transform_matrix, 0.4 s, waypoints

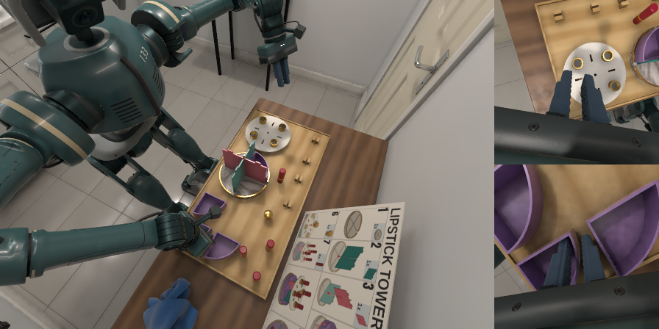R 423 -213 39, 9 26 -96, 95 -32 0, 14. L 436 282 211, 42 -21 -88, -45 -89 0, 14. Base. Camera 598 -297 701, -23 45 -86, 89 45 0
right matrix: 0.308 0.947 0.088 0.423 0.911 -0.320 0.260 -0.213 0.274 0.000 -0.962 0.039; gripper: 0.014
left matrix: 0.789 -0.448 0.421 0.436 -0.394 -0.894 -0.213 0.282 0.471 0.002 -0.882 0.211; gripper: 0.014
base: 0.000 0.000 0.000

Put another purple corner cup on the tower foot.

right matrix: 0.308 0.947 0.088 0.423 0.911 -0.320 0.260 -0.214 0.275 0.000 -0.962 0.039; gripper: 0.000
